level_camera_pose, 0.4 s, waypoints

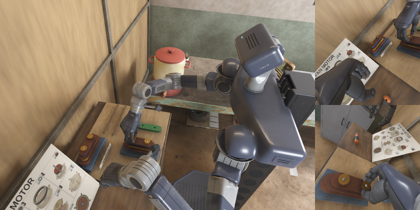R -83 797 608, 1 100 0, -46 1 -89, 20, tips 14 29 124, 24 64 125, 6 65 126, -10 41 57, -22 41 52. L -103 697 334, 1 100 0, 86 0 -52, 40, tips 15 -19 124, 21 -74 126, 4 -74 126, -12 -75 122, -27 -76 110. Base. Camera 912, 3 69 73, 100 -4 0
R479699402501600500454501411020t500500500i500500500m500500500r500500500l500500500 L474674334501600500586500448040t500500500i500500500m500500500r500500500l500500500 B500500500

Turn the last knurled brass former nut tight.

R479700402500600500430500428005t505523492i498490496m500488495r499502499 Lt500501500i500499500
